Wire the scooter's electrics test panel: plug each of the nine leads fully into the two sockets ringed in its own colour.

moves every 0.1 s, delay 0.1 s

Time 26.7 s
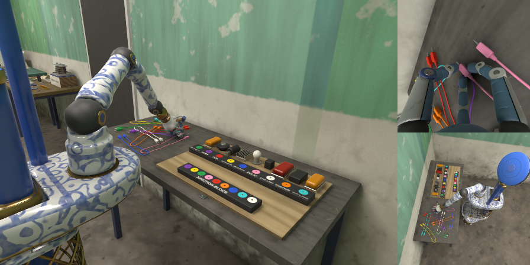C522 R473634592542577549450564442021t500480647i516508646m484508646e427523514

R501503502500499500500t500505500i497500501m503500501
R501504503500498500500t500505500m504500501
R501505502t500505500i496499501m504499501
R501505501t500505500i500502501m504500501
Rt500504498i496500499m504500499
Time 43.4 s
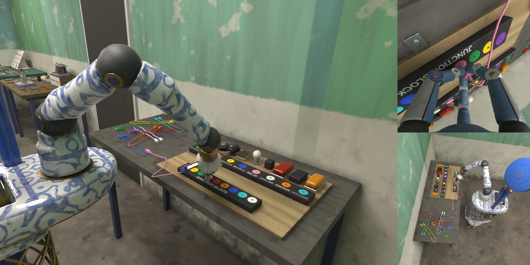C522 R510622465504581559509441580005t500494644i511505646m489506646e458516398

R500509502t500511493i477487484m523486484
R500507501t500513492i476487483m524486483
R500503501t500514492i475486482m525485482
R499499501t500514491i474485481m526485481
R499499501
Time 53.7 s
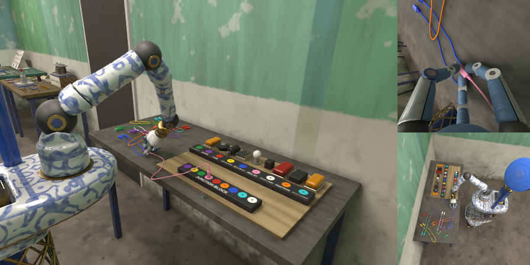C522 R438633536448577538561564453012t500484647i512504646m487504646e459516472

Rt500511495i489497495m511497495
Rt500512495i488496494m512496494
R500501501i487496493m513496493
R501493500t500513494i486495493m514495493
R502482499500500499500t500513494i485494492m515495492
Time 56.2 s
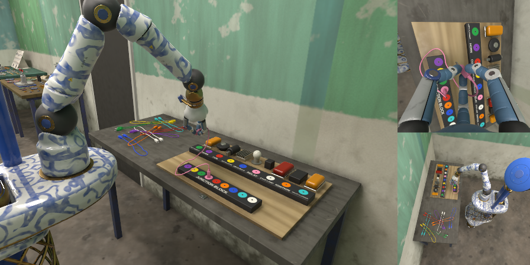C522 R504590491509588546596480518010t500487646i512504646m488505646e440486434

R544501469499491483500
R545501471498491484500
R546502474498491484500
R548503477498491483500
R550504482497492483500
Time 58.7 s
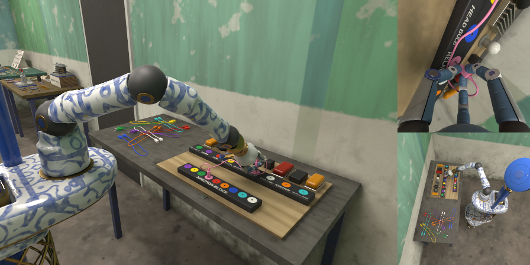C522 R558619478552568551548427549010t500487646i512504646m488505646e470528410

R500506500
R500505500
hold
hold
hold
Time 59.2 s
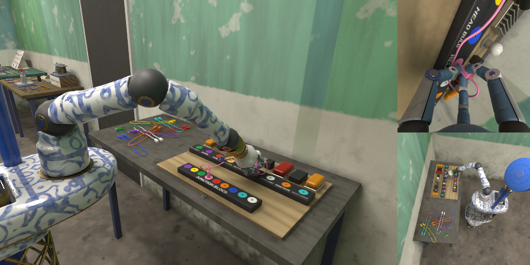C522 R558621477553568551548427548009t500488646i512505646m489506646e470530410

R500504500t500517490i476488483m523487484
R500508500t500525483i467483472m532482473
R501510501499500502500t500526482i466482471
R501510501497500503500m533482472
R501510502496500503500t500526482i465482469m534481470
R501510502497500504500t500527480i464481467m535480468
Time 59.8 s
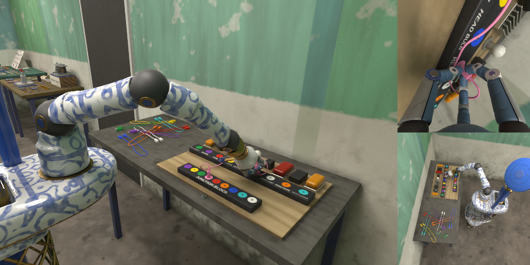C522 R558623477551569550549428549007t500490645i511504645m489506645e471530412

R501509501497500504500t500528480
R501508500
R502500501t500521485
R501497501
R501497502
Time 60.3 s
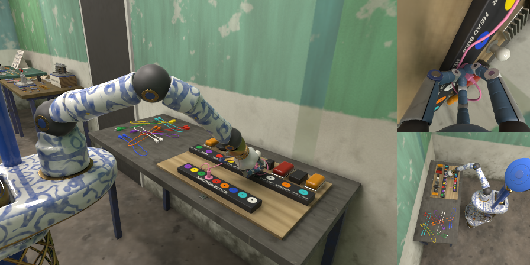C522 R557625477548574548552432552002t500496641i511502645m489503644e472528416

R501497502500500500500
hold
hold
R501499501t500516489i471487478m528487478
R501501501t500506497i489495494m511495494
Rt500499500i501500500m499500500
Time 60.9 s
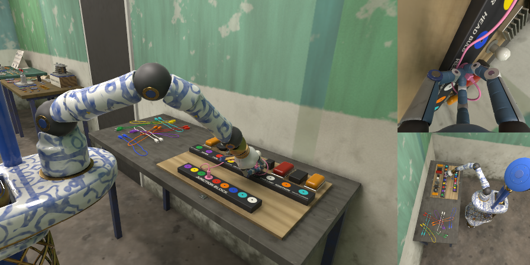C522 R557624477548574547552433553002t500496642i511501645m489502644e472527417

R501500502t500498500i501500500m499500500
Rt500498500i501501499m499501499
R501499501t500498500i501501499m499501499
R501498501t500496500i503502499m497502499
R500496501t500496500i503503500m497502500
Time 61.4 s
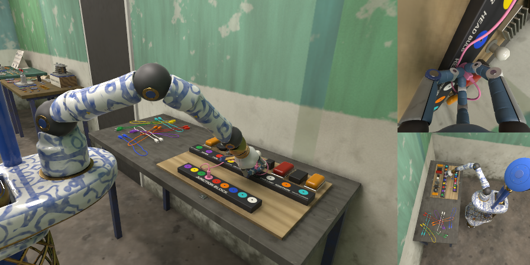C522 R558624477548574547552433552008t500493642i514502645m486503644e472527417

R498491499t500497500i502502500m498502500
R497484497
R495476494t500496502i501503501m500502501
R493470494499499500500t500494504i501504502m499503502
R491462496496494497500t500493504i501504502m499503502
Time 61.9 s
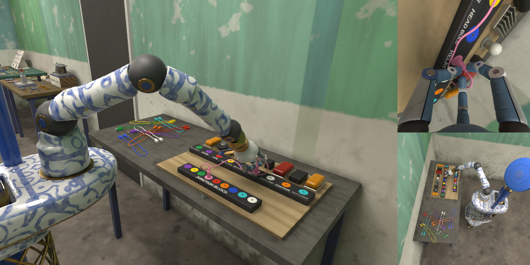C522 R556616476548574547552433552016t500488643i516506645m484506645e469522416

R489456502493488494500i501503501m499503501
R489456519489482491500t500497501
R490461538487478490500
R492475555486476489500t500498500i500501500
R494489563486475488500
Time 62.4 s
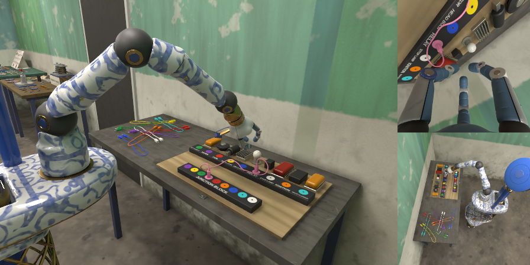C522 R550595489545576548519440577023t500481646i517509646m483509646e461506425

R491497567486475487500
R486500567486475487500
R479501565487475487500
R474502563487475488500
R469502560488475488500
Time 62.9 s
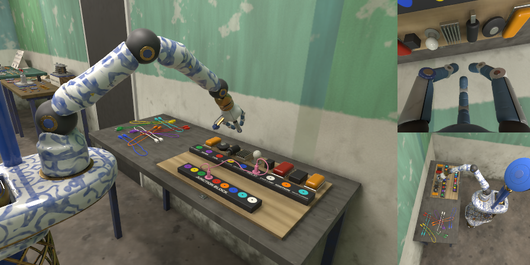C522 R541594524540578549467462587024t500480646i517510646m483510646e461507447

R464502558488474487500
R461501556488474487500
R459501554489474487500
R458501553489474487500
R457501552489474487500
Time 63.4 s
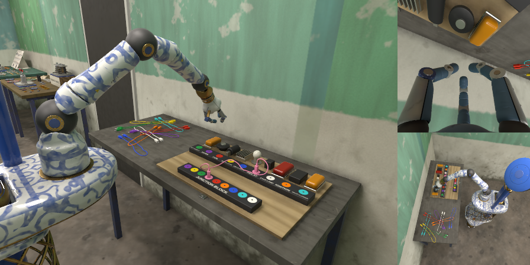C522 R522595551535579550427490568024t500480646i517510646m483510646e457507462

R457501553489474487500
R457502553490474487500
R457502552490474487500
R456502552491474487500
R455502550491474487500
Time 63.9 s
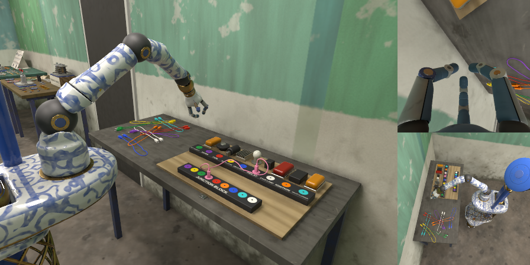C522 R496597581530581550405523520024t500480646i517510646m483510646e447511482

R453501549491473487500
R450501546492473487500
R447502541492474487500
R442501534493474486500
R439501526493473486500
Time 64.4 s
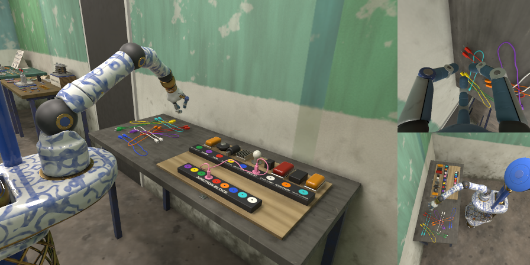C522 R472597603525582551413543474024t500480646i517510646m483510646e440518495

R436504516493473487500
R436509508493473487500
R447521507494475487500
R461533509495477488500
R479540511495480490500
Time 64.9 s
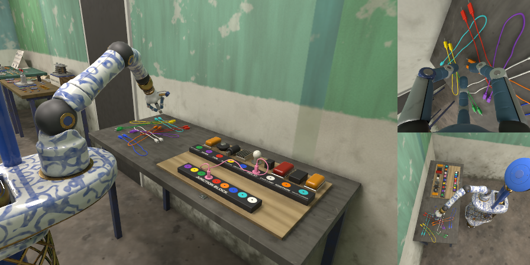C522 R441604609521583552449555434024t500480646i517510646m483510646e428518502

R493540510496483492500
R501534508498488495500
R503526506499492497500
R502514503
R501504501500499499500
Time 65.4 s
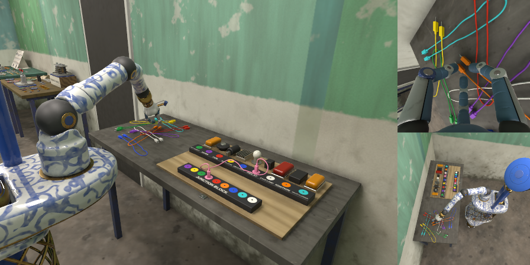C522 R437622614517583553473555421024t500480646i517510646m483510646e428531509

hold
hold
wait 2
R501508502
R502516503
R503520504
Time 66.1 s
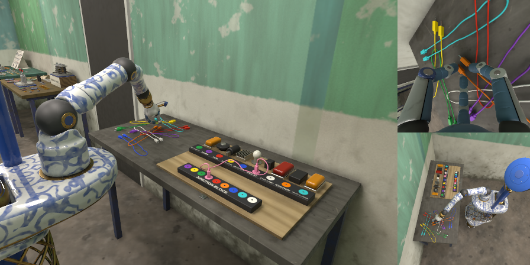C522 R438623614518583553474556421024t500480646i517510646m483510646e428533509

R503518504
R502514505
R501509505
R501504507
R502502509
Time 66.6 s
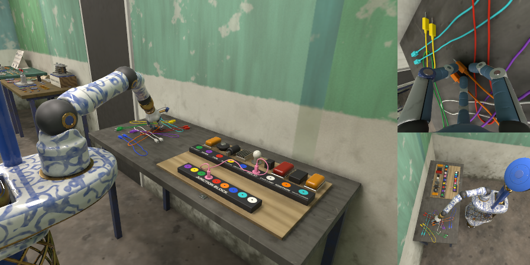C522 R439632617518583553474556421024t500480646i517510646m483510646e427542512

R502502510
R502502509
hold
R501501502
Rm499501501
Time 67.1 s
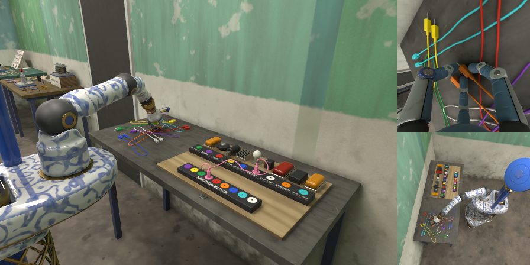C522 R440632621518583553474556421024t500480646i517510646m483509646e426549513

hold
hold
R500503502t500502501i498499501m501500501
R500504503500499500500t500507501i493496501m503498501
R500505502t500510500i496498500m503498500
R500505501t500506500i495499500m503499501
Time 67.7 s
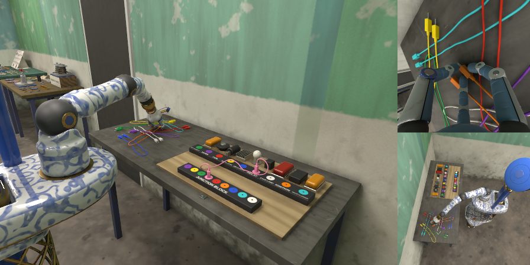C522 R440633622517583553474556421018t500482647i515507646m485508646e426550514

R499505501t500501499i498501499m501501500
Rt500504497i492497496m507498497
Rm506499497
Rt500507497i491498496m507498497
Rt500507497i490497496m508498497
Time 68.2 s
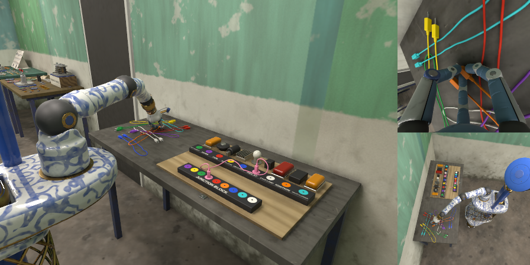C522 R440633622517583553474556421011t500487646i512505645m488505645e426550514

Rt500508497i489497496m509497497
R500502500t500508496i488496495m510497496
R499494498t500509496i487495494m511496495
R498483496500501501500i486495493m512495494
R498470494502505505500i485494491m514495492
R498463492504509510500t500506497i484494491m516494492
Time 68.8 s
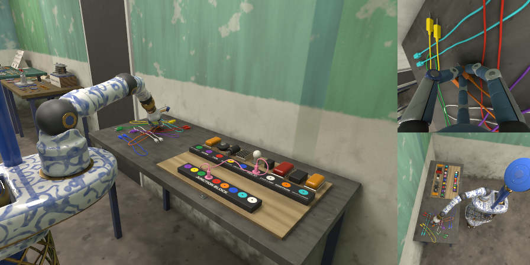C522 R439629621517583554473556422007t500491645i511505646m488505646e427543512

R497460490505511513500
R497460488505512514500
R496461487505512514500m516495491
R495462486505512515500i483494491
R495462485505512515500t500505497i483495491
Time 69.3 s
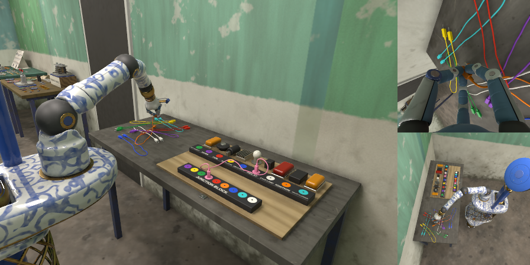C522 R438610616510581558447554434007t500491645i511504646m488505646e431527505

R495462484505512515500
R494462484504512515500
R494463483503512516500t500505498
R495463483503512516500m516496491
R494463482504511516500i482496490
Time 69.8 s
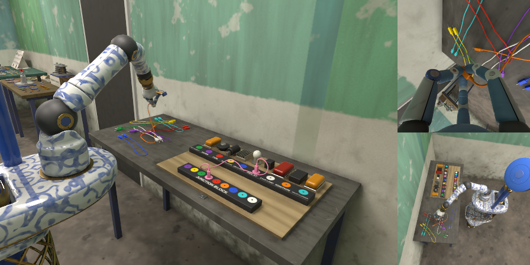C522 R434590608502578563421540453007t500491644i511504646m488505645e434510493

R493463482503511516500
R494463482503511516500t500504498i482496491
R494463482503511517500i483496491
R494463482502511517500m517496491
R494463482502510517500i482496490
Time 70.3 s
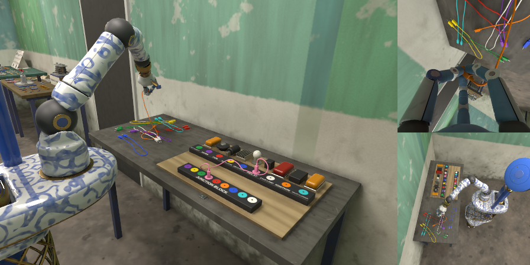C522 R431569597494573568404514476007t500491645i511505646m488506645e436496476

R494463482502510517500t500503498
R494463482502510517500i482497490m516496491
R494462483501510517500t500503499
R494462484501509517500
R495462485501509518500m517496491
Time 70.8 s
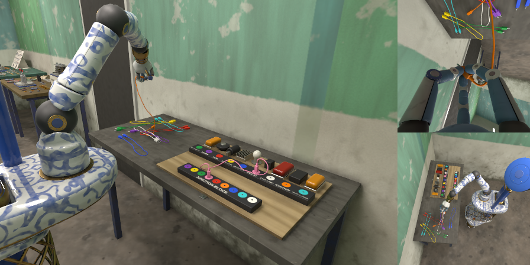C522 R428551588487568572401488494007t500491644i511505646m488506645e435489464

R496461486501509518500t500502499
R496460486501509518500i481497490
R496461487500509518500
R496460488500509518500
R497459490500508518500
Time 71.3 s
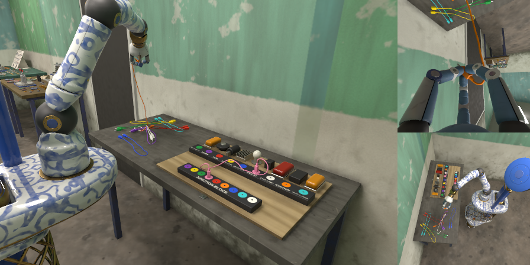C522 R425531581479562575410457511007t500491645i511505646m488506645e432484453

R497460491500508518500
R498460492500508518500
R498460493499508518500t500501500
R499459495499507518500
R499459496499507518500
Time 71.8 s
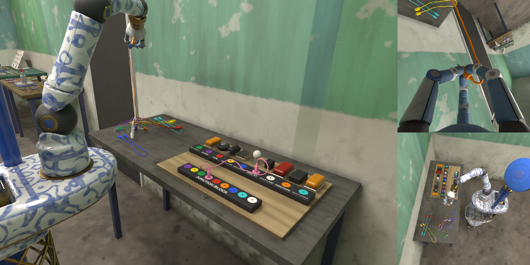C522 R424507576472555579434429526007t500491645i511505646m488506645e427481447

R499459497499507518500m517496490
R499459498499507518500t500509495i484493491m514493492
R500460499498506519500
R501461500498506518500
R501464500498506517500t500507496
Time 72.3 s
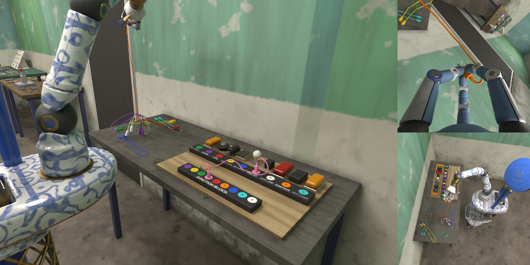C522 R423485575465547581465413535006t500492644i512504646m488505645e426481449

R500469500499505514500
R501482500500503508500
R501494500500501503500
R500499500
hold
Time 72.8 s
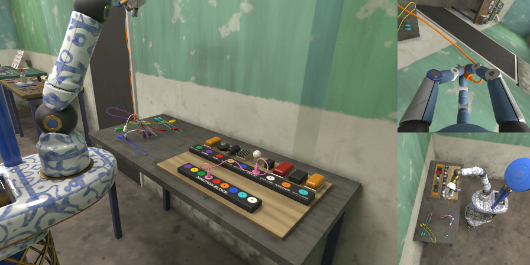C522 R423475575463543582482410539006t500492644i512504646m488505645e426481452

hold
hold
hold
hold
hold
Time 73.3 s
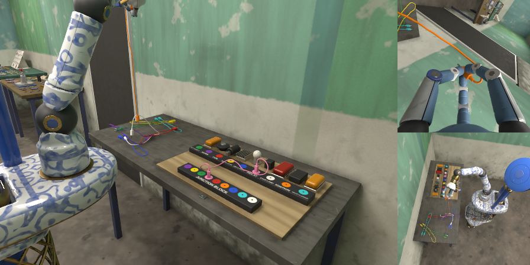C522 R423475575463543582482409539006t500492644i512504646m488505645e426481452

hold
hold
hold
hold
hold
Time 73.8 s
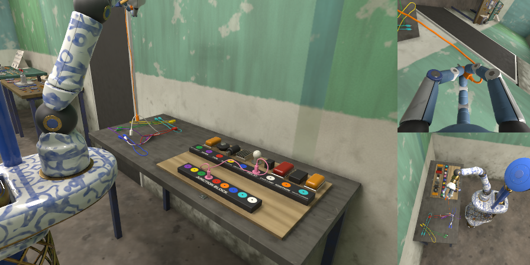C522 R423475575463543582482409539006t500492644i512504646m488505645e426481452

hold
hold
hold
hold
R501500499
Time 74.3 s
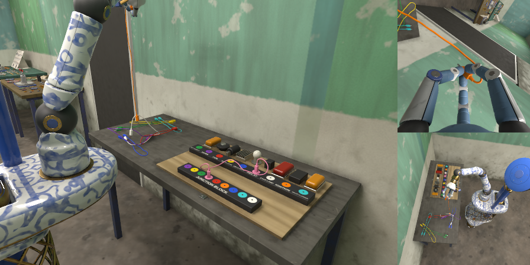C522 R423475575463543582482409539006t500492644i512504646m488505645e426481452

R502503498
R504508496
R505512493
R507515491
R510519489
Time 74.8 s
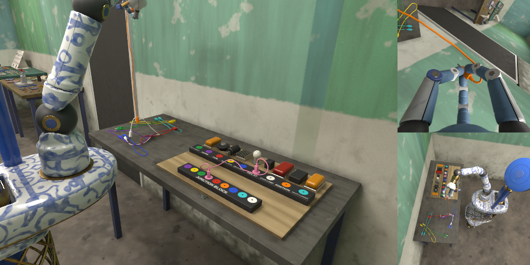C522 R425478573463543582482409539006t500492644i512504646m488505645e426481449

R512522488
R513526486
R514530483
R516534481
R518538480
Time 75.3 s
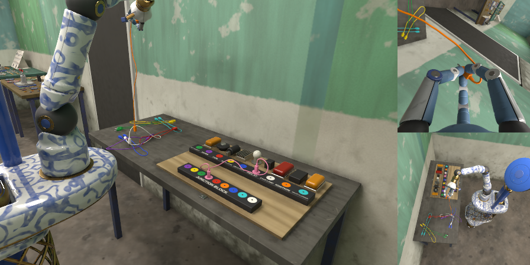C522 R431491567463542583482409539006t500492644i512504646m488505645e426480440

R520542479
R520545477500499500500
R520546476
R520547476
R520548477499501500500
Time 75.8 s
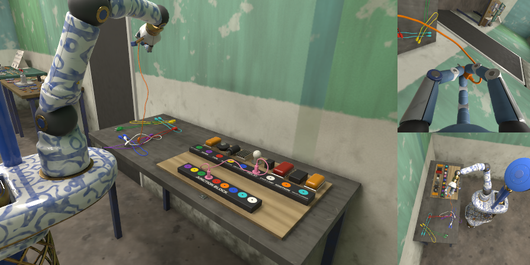C522 R442516554462542583482409538006t500492644i512504646m488505645e436485425

R519549477498501500500
R519548476494504500500
R519546475491507501500
R521544473490509500500
R523541470490510500500
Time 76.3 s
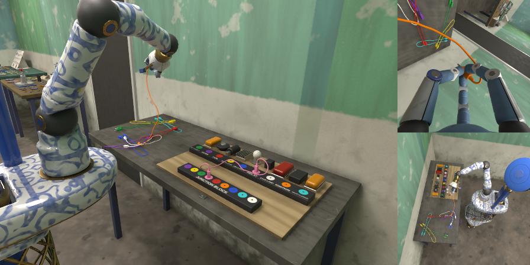C522 R452539542467547582486412545006t500492644i512504646m488505645e441489419

R526537467491510501500
R527534465491510501500
R529530463492511500500
R530526461492511500500
R531523459492511500500
